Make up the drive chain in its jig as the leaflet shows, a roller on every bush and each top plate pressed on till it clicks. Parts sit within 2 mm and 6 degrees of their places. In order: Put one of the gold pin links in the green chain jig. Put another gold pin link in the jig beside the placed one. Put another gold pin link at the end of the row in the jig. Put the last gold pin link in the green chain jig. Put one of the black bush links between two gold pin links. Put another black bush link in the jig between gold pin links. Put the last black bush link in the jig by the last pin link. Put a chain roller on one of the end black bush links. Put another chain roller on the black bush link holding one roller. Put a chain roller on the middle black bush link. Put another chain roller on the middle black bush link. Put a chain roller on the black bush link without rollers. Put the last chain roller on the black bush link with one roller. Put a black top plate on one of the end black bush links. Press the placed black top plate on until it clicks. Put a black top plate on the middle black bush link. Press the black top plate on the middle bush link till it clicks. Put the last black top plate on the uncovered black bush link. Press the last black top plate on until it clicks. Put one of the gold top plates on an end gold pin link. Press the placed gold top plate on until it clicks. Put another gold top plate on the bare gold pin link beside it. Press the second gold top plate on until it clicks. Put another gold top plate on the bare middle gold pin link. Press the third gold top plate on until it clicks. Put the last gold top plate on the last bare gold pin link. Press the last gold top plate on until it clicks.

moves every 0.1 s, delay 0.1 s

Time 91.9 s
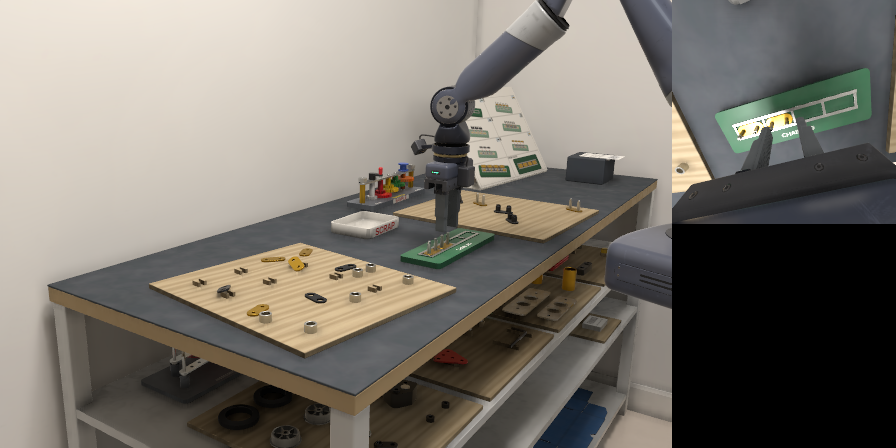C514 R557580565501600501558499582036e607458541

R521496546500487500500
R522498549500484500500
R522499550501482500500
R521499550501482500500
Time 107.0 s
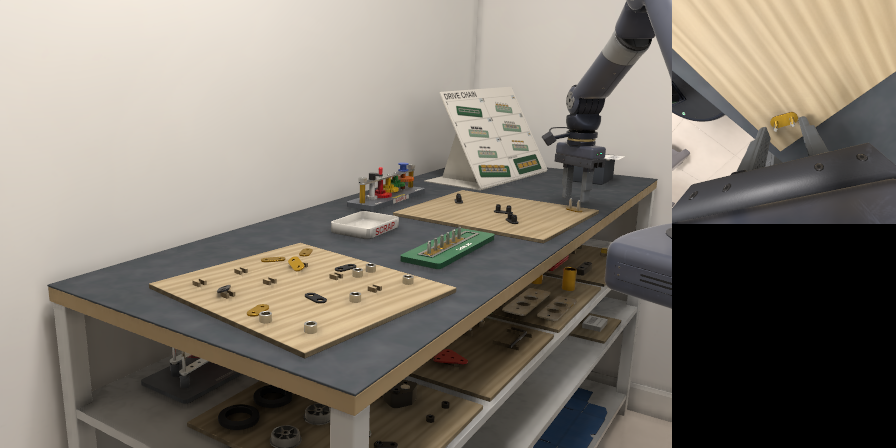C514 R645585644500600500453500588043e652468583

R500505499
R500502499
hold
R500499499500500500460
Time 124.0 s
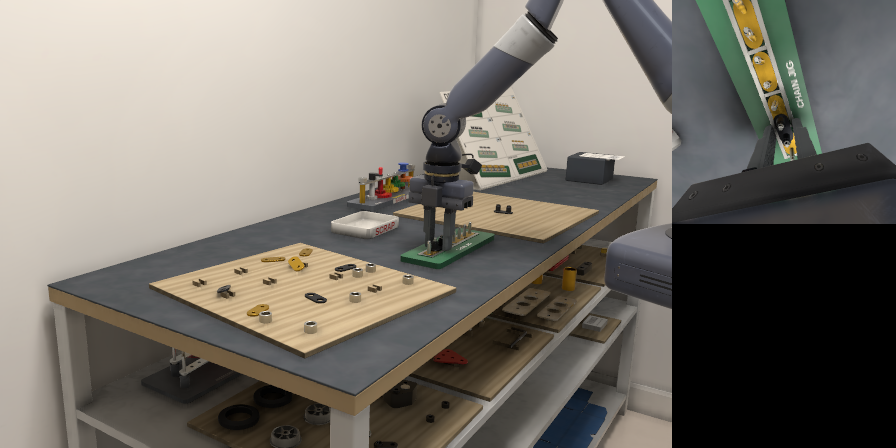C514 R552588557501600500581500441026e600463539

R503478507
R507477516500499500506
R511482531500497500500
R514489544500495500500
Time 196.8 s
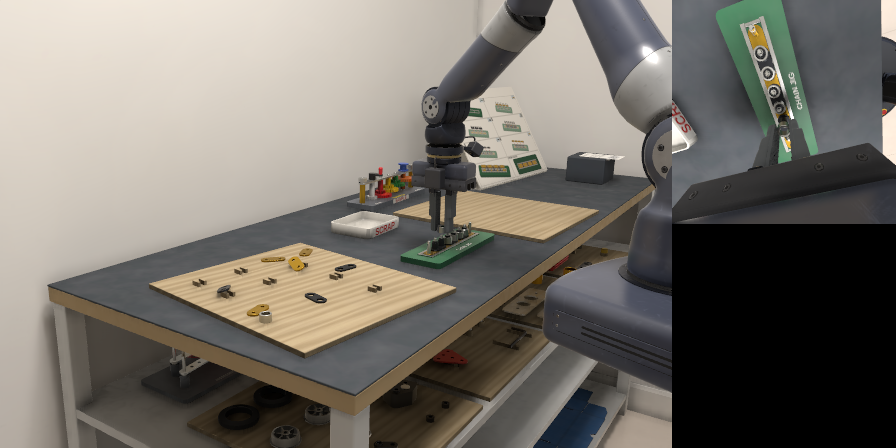C514 R553581560502600499581498442017e585460514

hold
hold
R500500498
hold
hold
R501499500
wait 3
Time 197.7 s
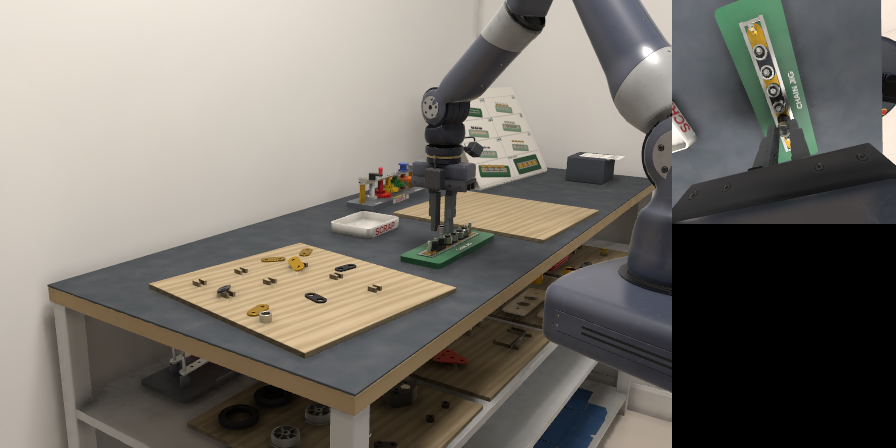C514 R553581559502600499581498442017e585460514

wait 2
R501501500
R501503500
R501504500501500501500
R501505500
R501505499
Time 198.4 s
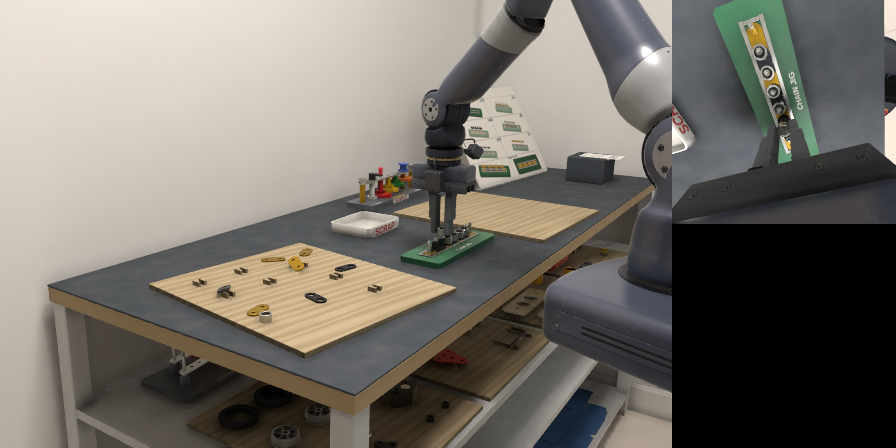C514 R553582559502600500581498442017e584460515

R501505499
R501505499
R501505500
R501505500
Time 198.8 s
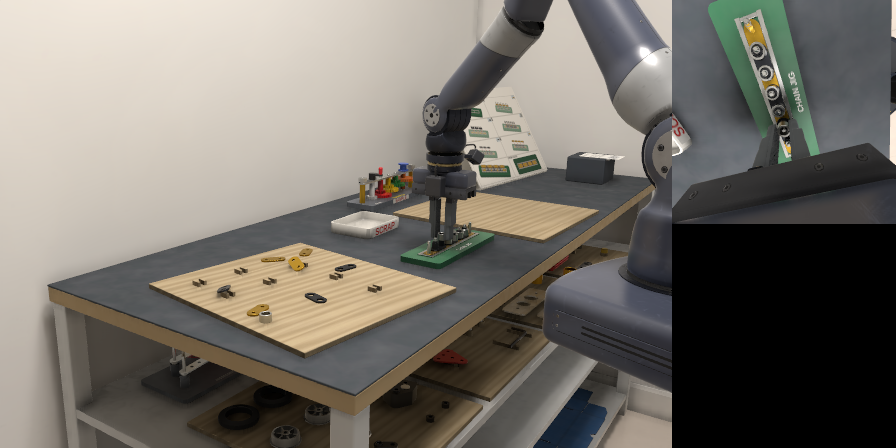C514 R553585559501600500581499442017e584462516

R501505500
R501505499
R500503499
hold
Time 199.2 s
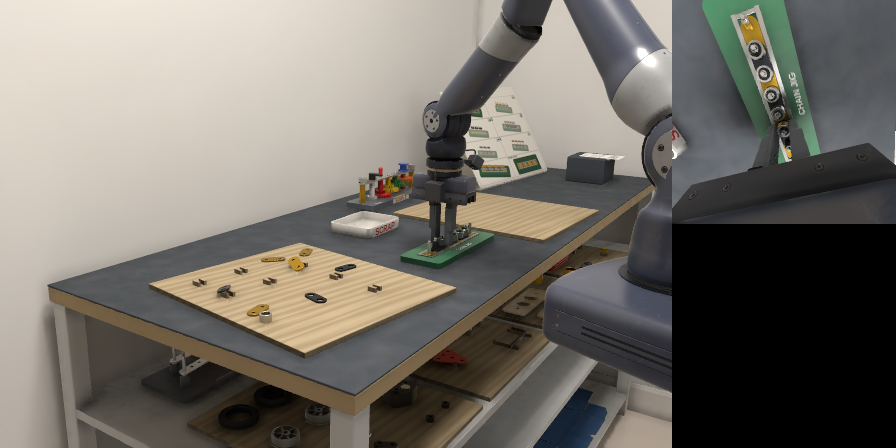C514 R553587559501600500581499441017e583463517

hold
R501500500500500500510
R501500500500500500507
R501499500
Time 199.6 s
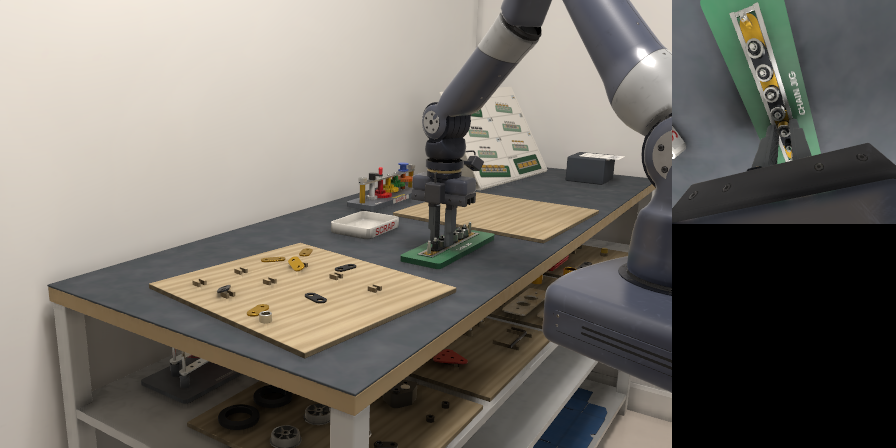C514 R553587559501600500581499442023e583463517

R501493500
R500487499
R497482495
R493479490500500500506
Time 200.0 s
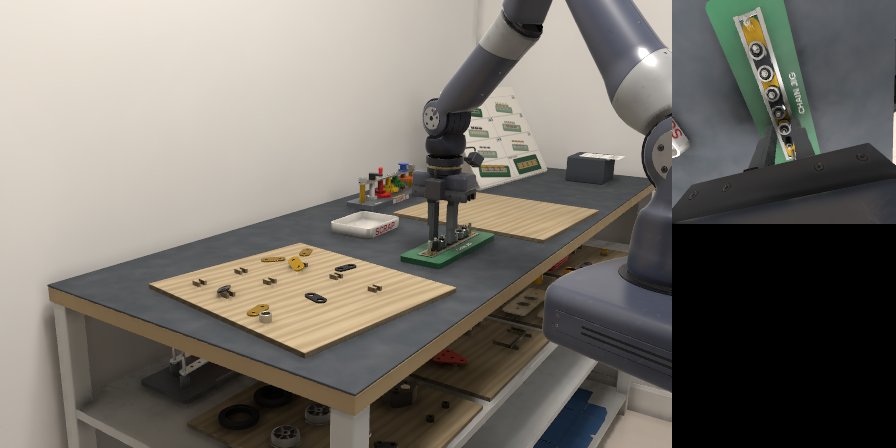C514 R553585559501600500581499441024e584461516

R483482480
R472489469
R466494463
R465497461499500501500
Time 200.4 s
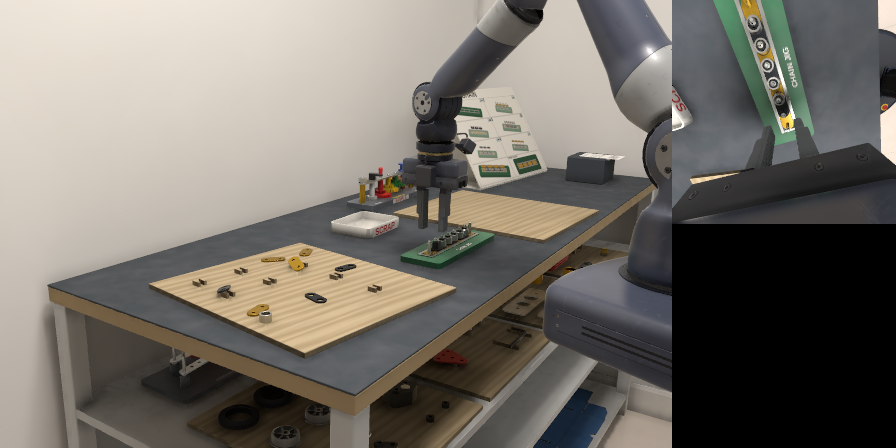C514 R546578551502600500581499442030e582457508

R465499460
R465500461
R464500460
R465500460
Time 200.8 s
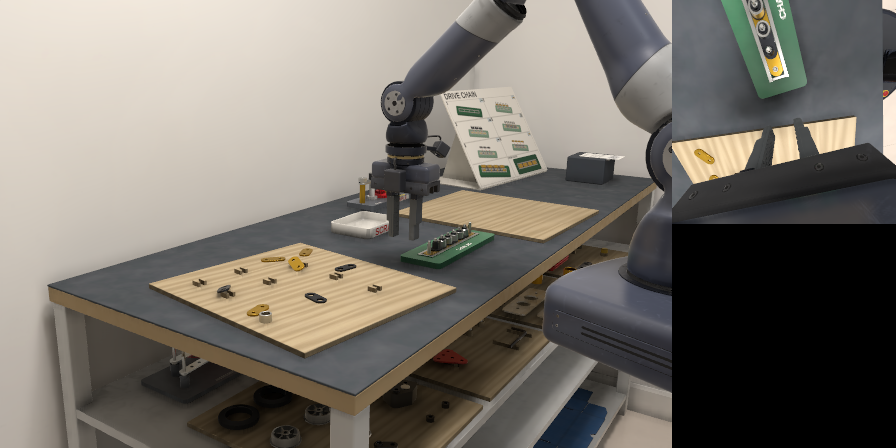C514 R530577533501600500581499442030e575456499

R465499461500500501500
R464499461
R465499461
R465500460
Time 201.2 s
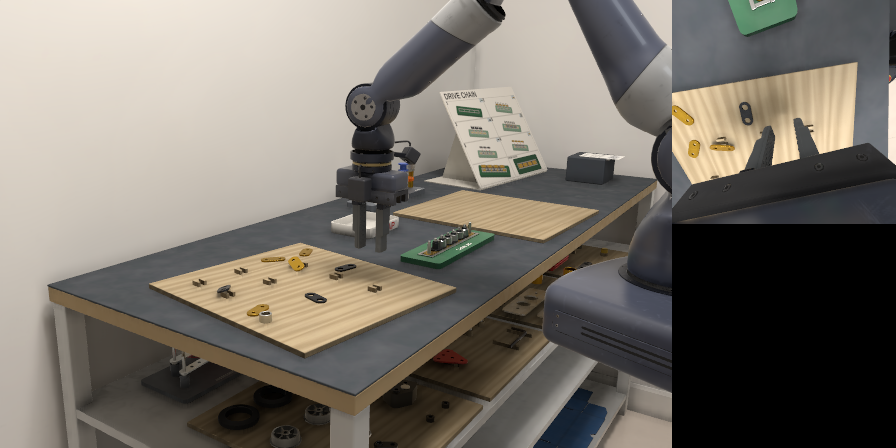C514 R515577516501600500581499441030e567458491

R465500461
R465499461
R465499461
R465499461
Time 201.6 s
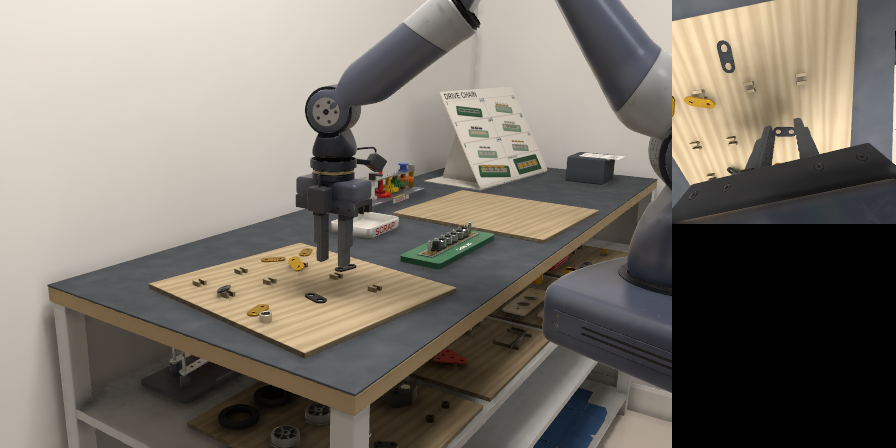C514 R500577498501600500581499441030e559462482

R466500461
R466502462
R471506467
R478510474
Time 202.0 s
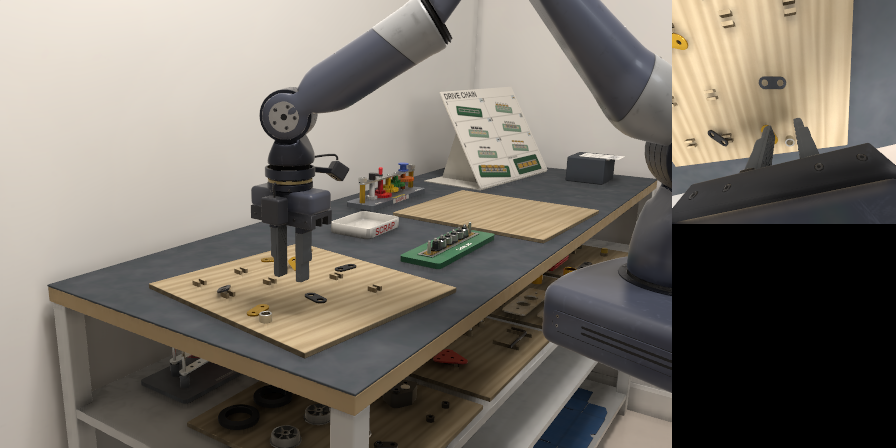C514 R485578480501600500581499441030e551468473

R486511484
R494509493
R499506498
hold
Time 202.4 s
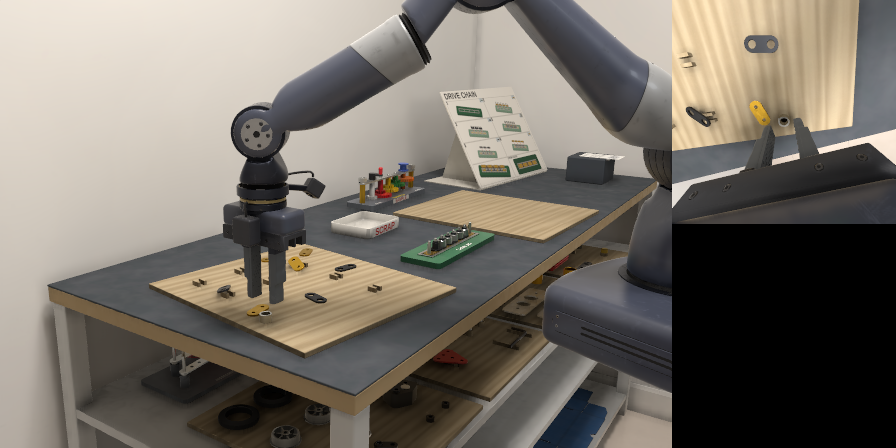C514 R478583472501600500581499441030e546474469

R501499500500500501500
hold
hold
hold
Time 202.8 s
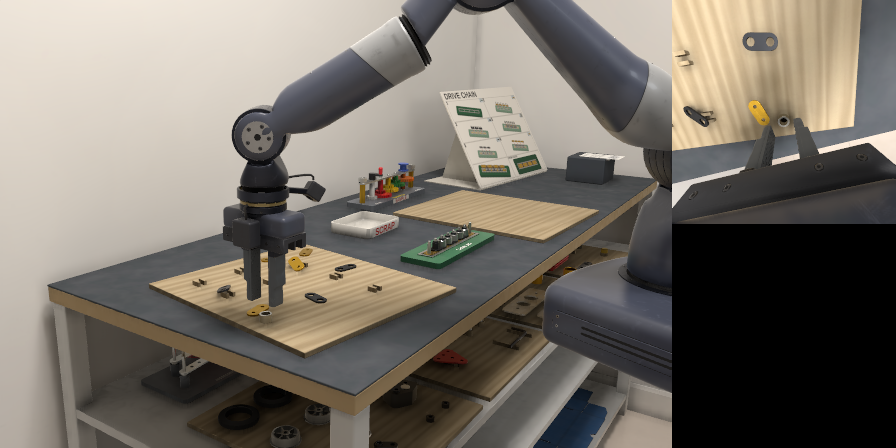C514 R478583472500600500581500441030e546474469

hold
hold
hold
hold
hold
R501499501
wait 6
R502504500
R502509500
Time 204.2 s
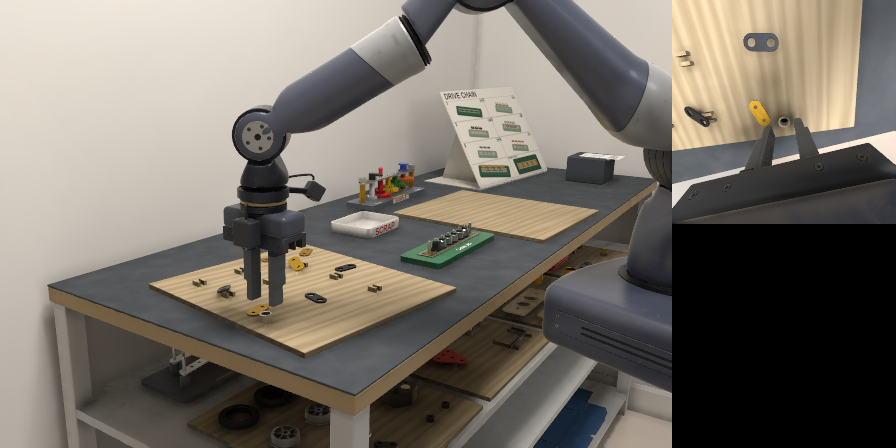C514 R478584472500600500581500441030e546474469

R501512500
R501513499
R501509499
R501505500
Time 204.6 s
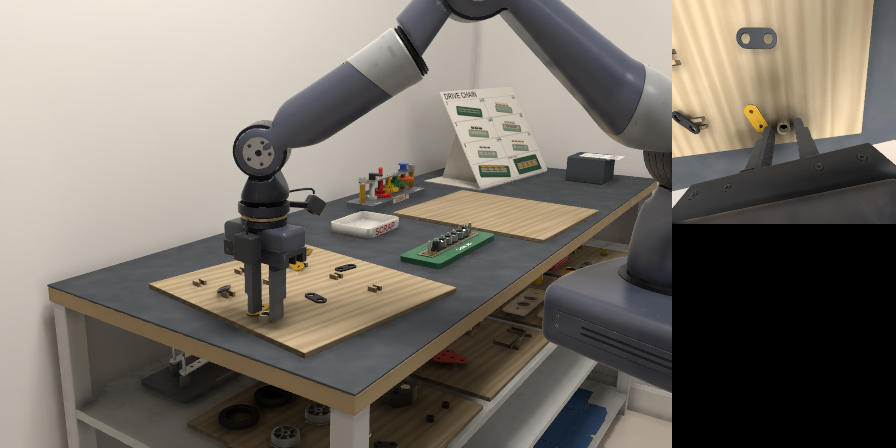C514 R478589472500600500581500441030e544477469

R502502500
hold
R501499500
R500499500500500500470
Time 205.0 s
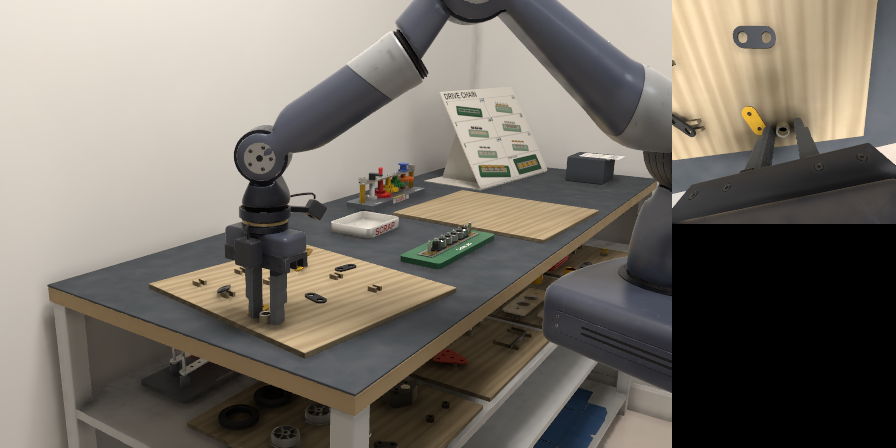C514 R479590472500600500581500441030e544477469

hold
hold
hold
hold
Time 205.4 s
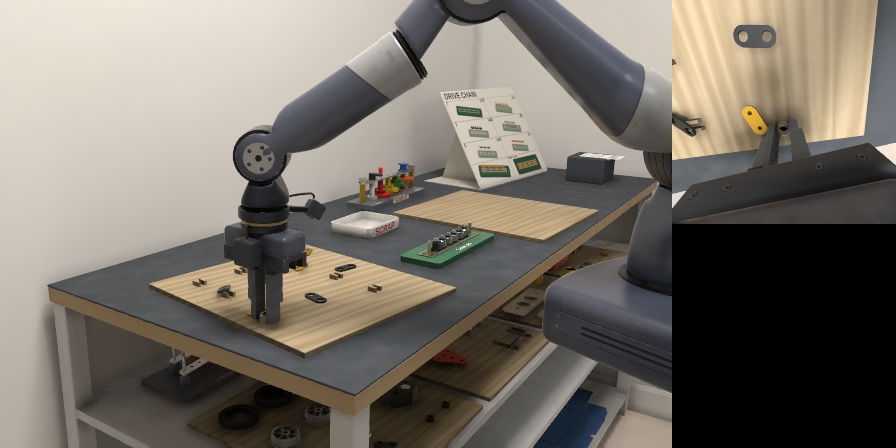C514 R478590472500600500581500441017e544478469

hold
R501492500
R502483501
R507475506
R513471513
